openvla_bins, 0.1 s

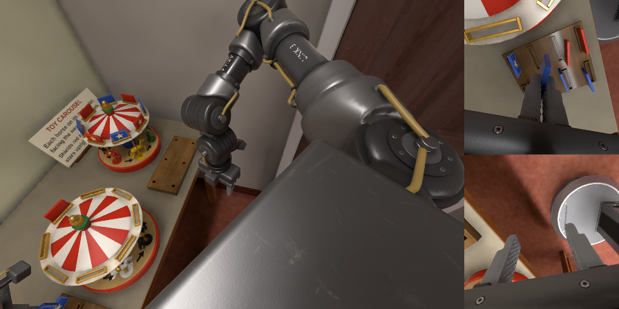R -36 98 651, 0 60 80, 84 43 -32, 57. L -420 338 436, 3 57 82, 65 61 -45, 5. Base. Camera 760, 0 -60 -80

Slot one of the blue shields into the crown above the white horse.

128 128 128 128 128 128 133 142 114 131 129 139 141 0 128 128 128
